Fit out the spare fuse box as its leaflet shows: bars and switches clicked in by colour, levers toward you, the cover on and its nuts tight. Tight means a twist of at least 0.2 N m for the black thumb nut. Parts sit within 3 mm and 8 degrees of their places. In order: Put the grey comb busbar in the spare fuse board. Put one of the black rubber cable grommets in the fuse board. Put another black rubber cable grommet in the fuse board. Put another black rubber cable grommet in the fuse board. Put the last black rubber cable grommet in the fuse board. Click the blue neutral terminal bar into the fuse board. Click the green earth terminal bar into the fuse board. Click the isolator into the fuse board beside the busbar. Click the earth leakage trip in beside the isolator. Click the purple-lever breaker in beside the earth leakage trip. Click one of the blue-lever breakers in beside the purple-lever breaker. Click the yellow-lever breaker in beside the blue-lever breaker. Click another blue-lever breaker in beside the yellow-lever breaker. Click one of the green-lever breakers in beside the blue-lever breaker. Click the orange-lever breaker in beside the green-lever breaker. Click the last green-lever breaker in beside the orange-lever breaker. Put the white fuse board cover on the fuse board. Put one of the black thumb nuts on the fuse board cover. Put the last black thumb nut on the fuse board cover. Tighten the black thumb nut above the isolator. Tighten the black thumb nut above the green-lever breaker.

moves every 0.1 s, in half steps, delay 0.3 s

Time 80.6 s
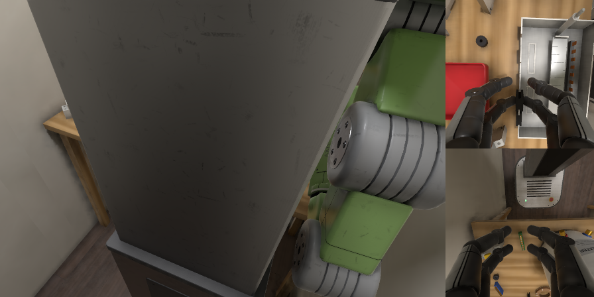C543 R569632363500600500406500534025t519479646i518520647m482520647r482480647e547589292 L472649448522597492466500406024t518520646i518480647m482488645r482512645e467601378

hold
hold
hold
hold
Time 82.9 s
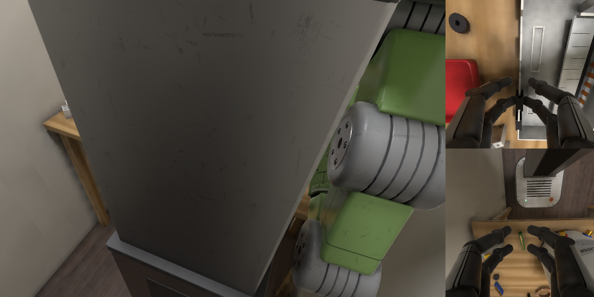C543 R569632363500600500406500534025t519479646i518520647m482520647r482480647e547589292 L472659448499600500466500406024t518520646i518480647m482488645r482512645e468604371

hold
hold
hold
Lm500491499r500510499
Lm500492498r500508498
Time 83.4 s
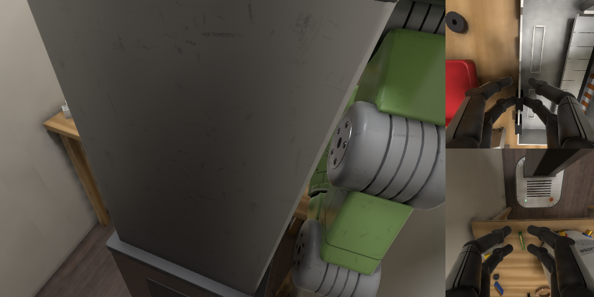C543 R569632363500600500406500534025t519479646i518520647m482520647r482480647e547589292 L472660448499600500465500406024t518520646i518480647m482488645r482512645e468604371

Lm500492498r500508498
L500500500m500490500r500509500
Lm500495502r500504502
Lm500499503r500501503
hold
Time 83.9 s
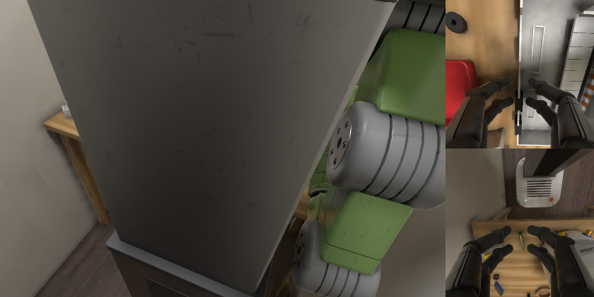C543 R569632363500600500406500534025t519479646i518520647m482520647r482480647e547589292 L472660447500600500465500406024t518520646i518480647m482480643r482520643e468604371

hold
Lr500499501
hold
hold
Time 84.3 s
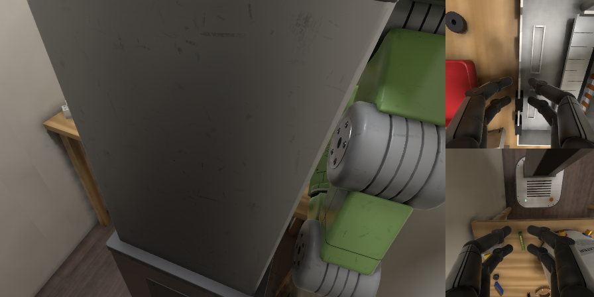C543 R569632363500600500406500534025t519479646i518520647m482520647r482480647e547589292 L472660448500600500465500406024t518520646i518480647m482478646r482522646e468604371

R509510521500500498500 L500484500t500506500i500494500m500495500r500505500
R519522546497498496500 L504466497498502500500t500512500i500488500m500489500r500511500
R530536572497498494500 L521448491495508507500t500516500i500484500m500485500r500515500
R539544589497498494500 L542440482492516513500
R543548603497498494500 L567442460487530520500
R543550605497496494500 L582454434483542523500
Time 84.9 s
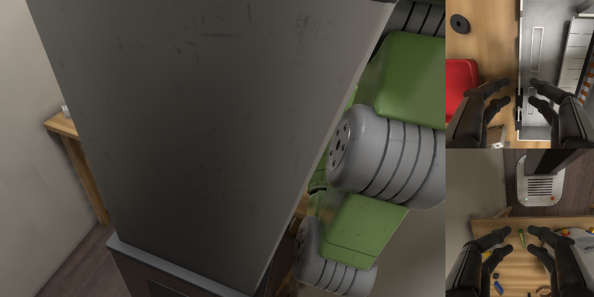C543 R571635369502600499406502534025t519479646i518520647m482520647r482480647e551594301 L473655447499600500464499407039t518528647i518473647m482472646r482528647e468603372

R541548605 L564460406486548514500
R537546606502496498500 L533460386490550501500
R533542608502496502500 L497462375494548489500
R529540609505496503500e517510560 L474466374499544482500e434444372
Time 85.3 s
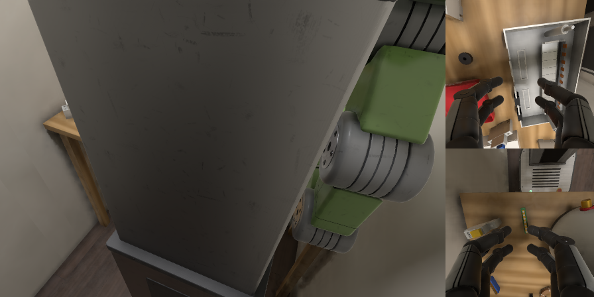C543 R580646390505600496405506531025t519479646i518520647m482520647r482480647e557602323 L486644437484599494445486418057t518537646i518463647m482463646r482537647e468598369

R526536613507496507500e530502601 L465470378501542480500e432444362
R523530618508498511500e519498560 L464472386503538481500e441460369
R523518620508498513500 L469480407502530486500
R521506618506498513500 L479484434501522490500
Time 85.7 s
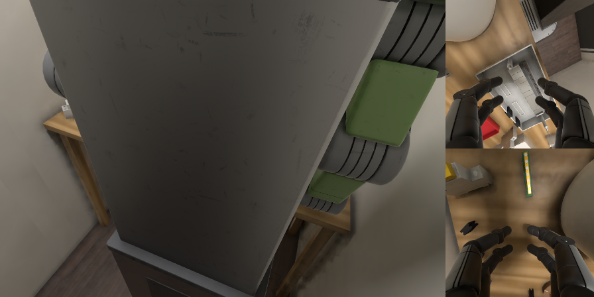C543 R587655412504600497404504529025t519479646i518520647m482520647r482480647e563603344 L485637413490599497420490441058t518537646i518463647m482463646r482537647e455589344

R517494607506498511500 L489492465499512496500
R513490589507498509500 L496498486500504498500
R510488571507498507500
R508490557505500505500
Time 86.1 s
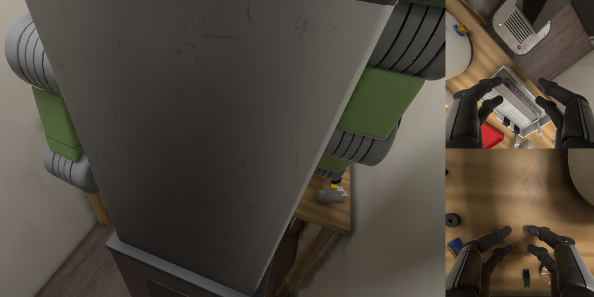C543 R591659437495600500404495527025t519479646i518520647m482520647r482480647e571599366 L480632396500600500409500458058t518537646i518463647m482463646r482537647e448584327

R506494542503500504500
R504500528503500504500e507488519 Le501512504
R502502516
R501502508
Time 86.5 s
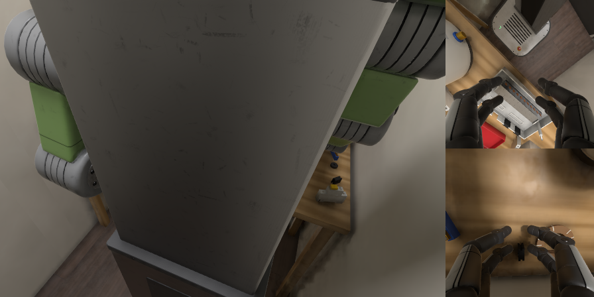C543 R593657451490599502404490527025t519479646i518520647m482520647r482480647e575593378 L480632396500600500409500458058t518537646i518463647m482463646r482537647e448584326

hold
hold
hold
hold
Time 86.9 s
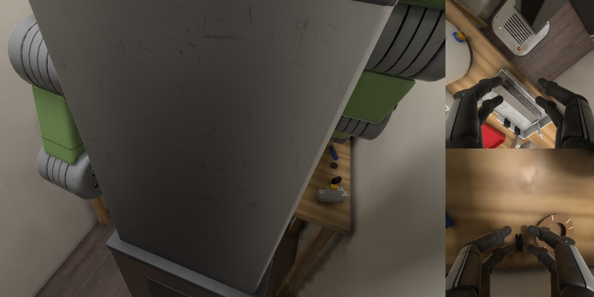C543 R593658455489599503404488526025t519479646i518520647m482520647r482480647e576592380 L480632396500600500409500458058t518537646i518463647m482463646r482537647e448585327

hold
L498500498
R500498498
hold
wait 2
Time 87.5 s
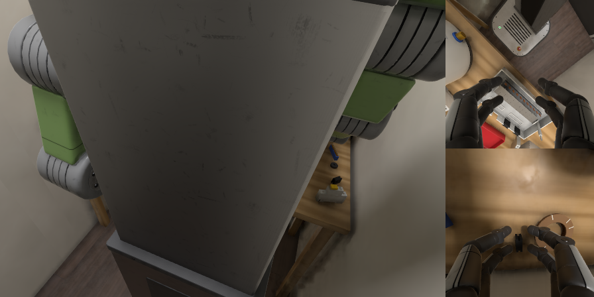C543 R593658455489599503404488526025t519479646i518520647m482520647r482480647e576592380 L479632396500600500409500458058t518537646i518463647m482463646r482537647e449585326

R500508500
R498518500500502500500
R498520500 L500500498
R500514500
R500510498
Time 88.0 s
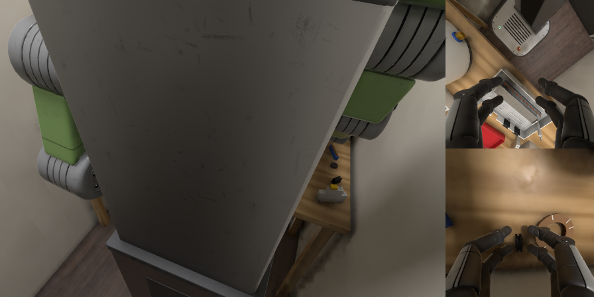C543 R593659455488599503404488526025t519479646i518520647m482520647r482480647e576592380 L479632396500600500409500458058t518537646i518463647m482463646r482537647e449585326

R500506498
R500502498502500500500
hold
R500498498
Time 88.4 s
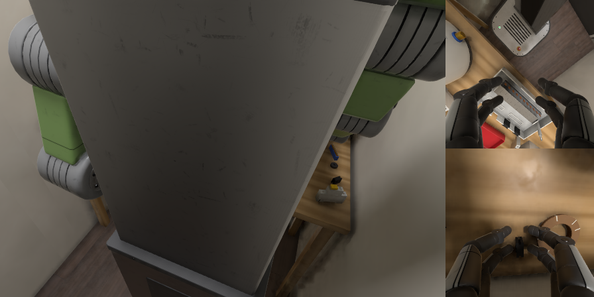C543 R593662455488599503404488527025t519479646i518520647m482520647r482480647e576592381 L479633396500600500409500458058t518537646i518463647m482463646r482537647e449585326

hold
Rm500491500r500509500
Rm500484495r500517495
Rm500484495r500517494
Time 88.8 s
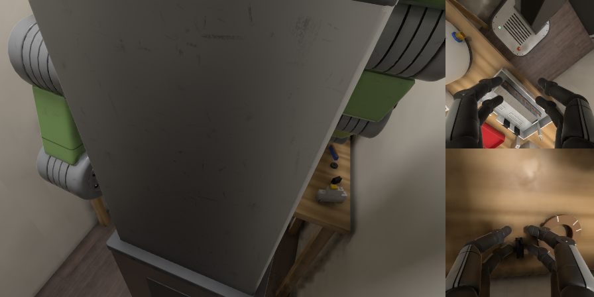C543 R593662455489599504404488527025t519479646i518520647m482520647r482480647e576592380 L479633395500600500409500458058t518537646i518463647m482463646r482537647e449585326

Rm500484494r500516493
Rm500483492r500518491
hold
hold
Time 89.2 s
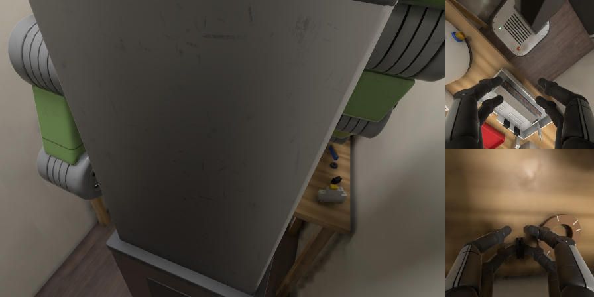C543 R593662455489599504404488527025t519479646i518520647m482512645r482488646e576592380 L479633396500600500409500458058t518537646i518463647m482463646r482537647e449585326

Rm500483492
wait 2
R499486492500498500500
R498474484502496500500
R494474469501490496500
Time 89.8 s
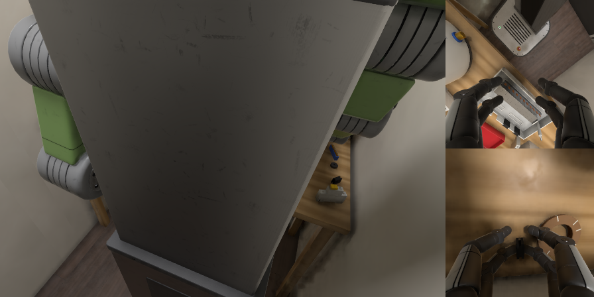C543 R593662455489599504404488527025t519479646i518520647m482512645r482488645e576592380 L479633396500600500409500458058t518537646i518463647m482463646r482537647e449585326

R489484451503484494500
R485494423503476490500
R482500400502468488500
R477498382502462486500
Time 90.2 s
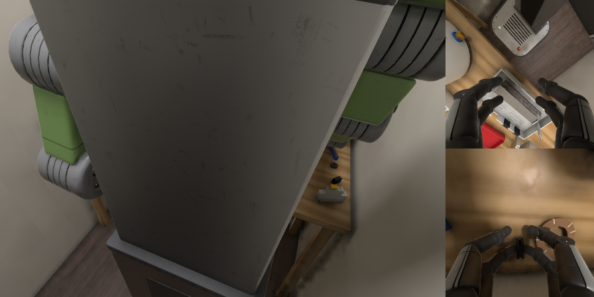C543 R592658451490599504403489522025t519479646i518520647m482512645r482488645e573596373 L479633396500600500409500458058t518537646i518463647m482463646r482537647e449585326

R477492376500458484500
R478484374496458484500
R479476376494460487500
R475466378493464491500
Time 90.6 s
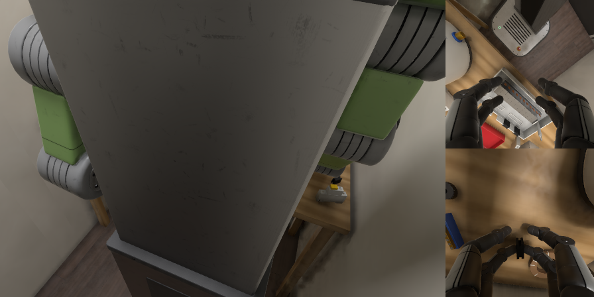C543 R589657430498600506400498499025t519479646i518520647m482512645r482488645e565603351 L479633395500600500409500458058t518537646i518463647m482463646r482537647e449585326

R467460383493468495500
R458452391492472499500
R449448398492478501500
R441446407492482503500
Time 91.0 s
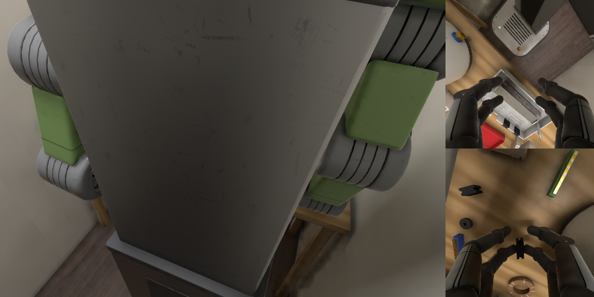C543 R584651405506600504404507472025t519479646i518520647m482512645r482488645e558602327 L479633395500600500409500458058t518537646i518463647m482463646r482537647e449585326

R438450416493486505500
R448460435495490507500
R461470455
R479484477496498503500
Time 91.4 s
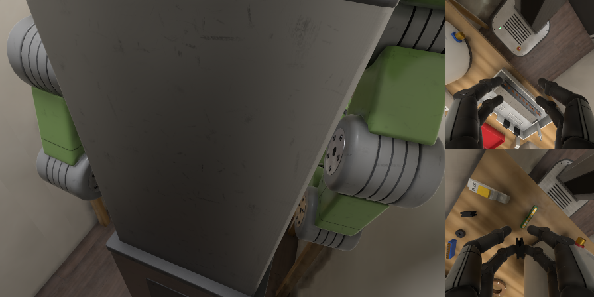C543 R573640385505600501409505458025t519479646i518520647m482512645r482488645e556595309 L479633395500600500409500458058t518537646i518463647m482463646r482537647e449585326

hold
hold
hold
hold
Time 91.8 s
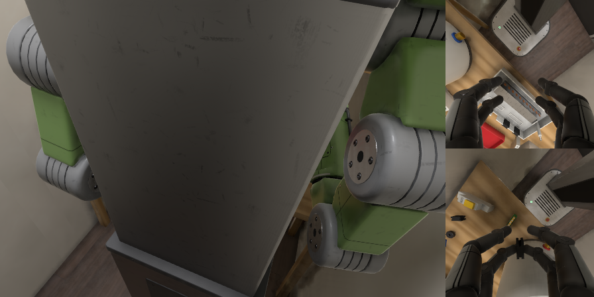C543 R566635376503600500411502455025t519479646i518520647m482512645r482488645e557592303 L479632395500600500409500458058t518537646i518463647m482463646r482537647e449585326

hold
R500500502
R500502502
hold
hold
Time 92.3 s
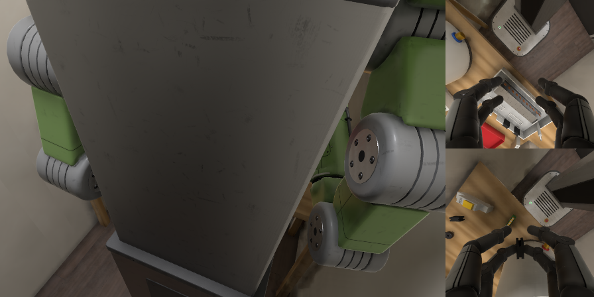C543 R566635376502600499411502455025t519479646i518520647m482512645r482488645e557592303 L479632395500600500409500458058t518537646i518463647m482463646r482537647e449585326

hold
B498503500
B491511500
B482522499
B472533499
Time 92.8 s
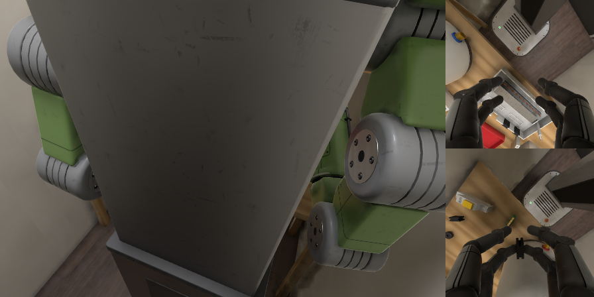C543 R566635377502600499411502455025t519479646i518520647m482512645r482488645e557592303 L479632395500600500409500458058t518537646i518463647m482463646r482537647e448585326

B466541499
B461546499
B461547499
B463545499
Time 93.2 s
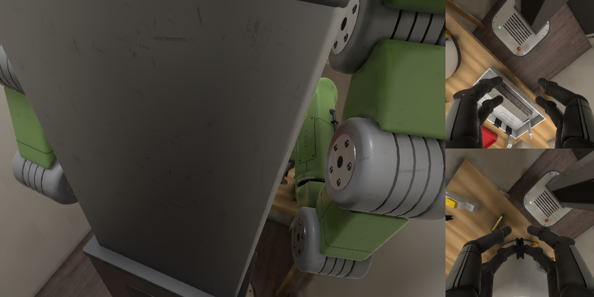C543 R552635371502600499411501455025t519479646i518520647m482512645r482488645e543592298 L465632390500600500409500458058t518537646i518463647m482463646r482537647e434585320

B468539500
B475530500
B485518500
R508502503500500502500
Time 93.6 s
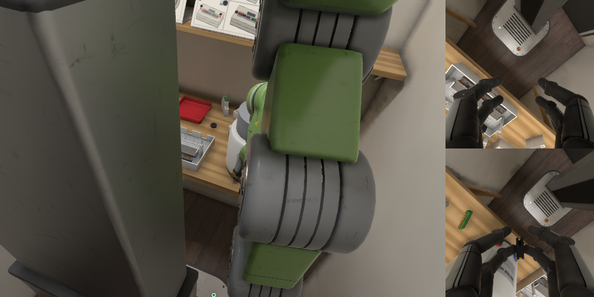C543 R528635362503600499411502455025t519479646i518520647m482512645r482488645e519592290 L441632382501600501409501459058t518537646i518463647m482463646r482537647e411585313

hold
hold
hold
hold
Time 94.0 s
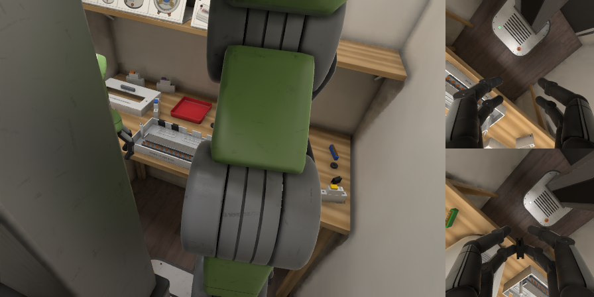C543 R523635361502600499411502455025t519479646i518520647m482512645r482488645e513592288 L436632380500600500409500458058t518537646i518463647m482463646r482537647e405585312

hold
hold
hold
hold
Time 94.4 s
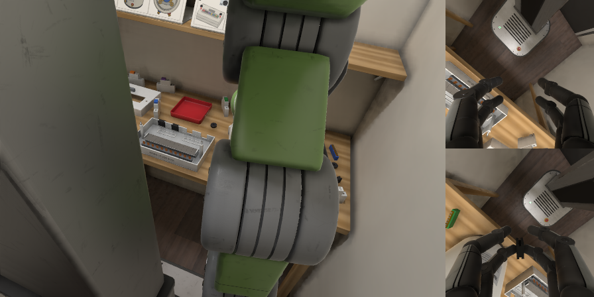C543 R523635361502600499411501455025t519479646i518520647m482512645r482488645e514592288 L436632380500600500409500458058t518537646i518463647m482463646r482537647e406585311

hold
R487500520500496498500
R469500541499490496500
R449500566497484494500
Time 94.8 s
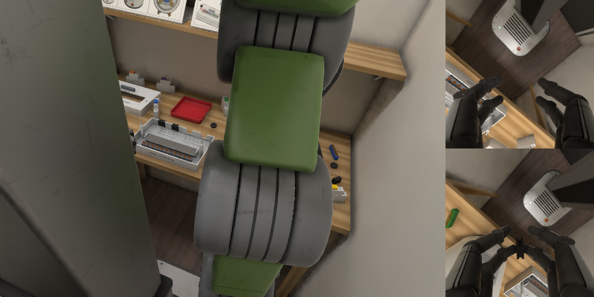C543 R523635361502600499411501455025t519479646i518520647m482512645r482488645e514592288 L436632380500600500409500458058t518537646i518463647m482463646r482537647e405585311

R437500584497482494500
R430500595497480494500
R431500599497478492500
R434500602497474492500
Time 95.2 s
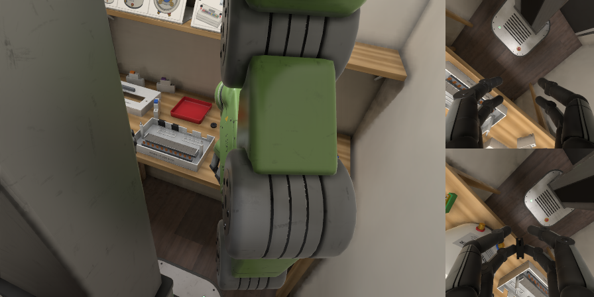C543 R514635373506600498416504447025t519479646i518520647m482512645r482488645e520594301 L436632380500600500409500458058t518537646i518463647m482463646r482537647e405585311

R438502604497474494500
R447504608495472497500
R453506610493470495500e461458609 Le504500499
R459508613493468495500
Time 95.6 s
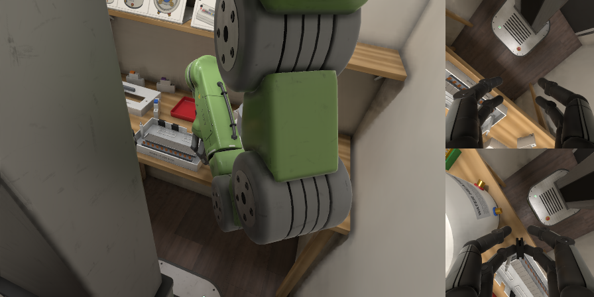C543 R501636394513599496426507433025t519479646i518520647m482512645r482488645e516594326 L436632380500600500409500458058t518537646i518463647m482463646r482537647e405585311

R466512614495468497500
R471516613496470499500
R475520609494470499500
R481522596496472499500
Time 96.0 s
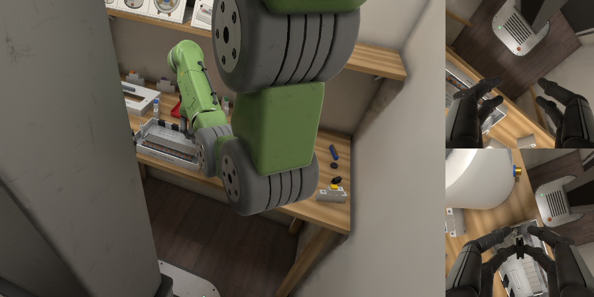C543 R492638417518598493443505418025t519479646i518520647m482512645r482488645e507586349 L436633380500600500409500458058t518537646i518463647m482463646r482537647e405585311

R485522581496476499500
R490524560498482500500
R494524541500488500500
R499526522
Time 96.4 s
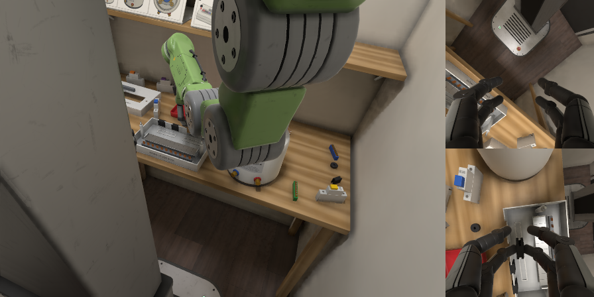C543 R487642437522597491460500409025t519479646i518520647m482512645r482488645e499580370 L436633380500600500409500458058t518537646i518463647m482463646r482537647e405585311

R501524510502496502500
R504520501
R504516497
R504508497
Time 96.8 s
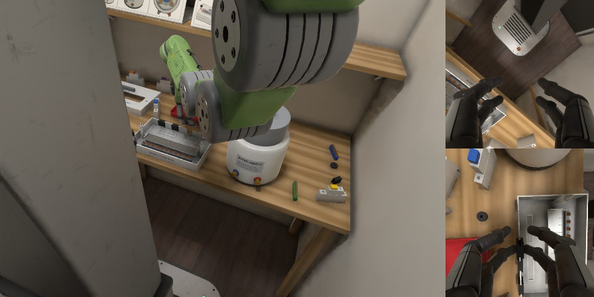C543 R486648443523597491465499406025t519479646i518520647m482512645r482488645e497577376 L436633380500600500409500458058t518537646i518463647m482463646r482537647e405585311

R502506498
hold
hold
hold
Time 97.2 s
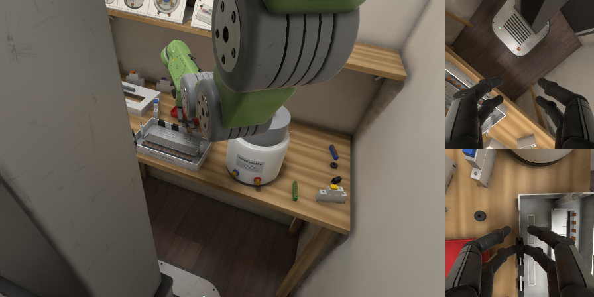C543 R486650443522597491466500406025t519479646i518520647m482512645r482488645e497578376 L436633380500600500409500458058t518537646i518463647m482463646r482537647e405585311

hold
hold
R502498498
hold
R503496495
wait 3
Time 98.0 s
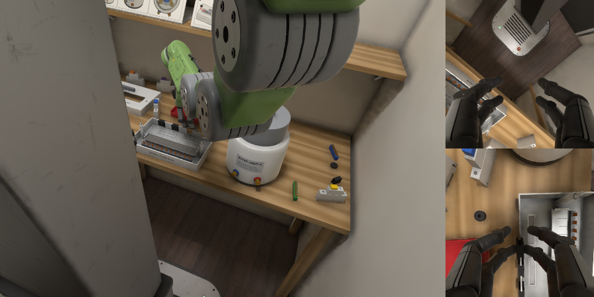C543 R486650443522597492466500406025t519479646i518520647m482512645r482488645e498578376 L436633380500600500409500458058t518537646i518463647m482463646r482537647e405585311

R499506496498500500500
R499512496494500501500
R499514496
R500510500498500502500
R498506498501500504500
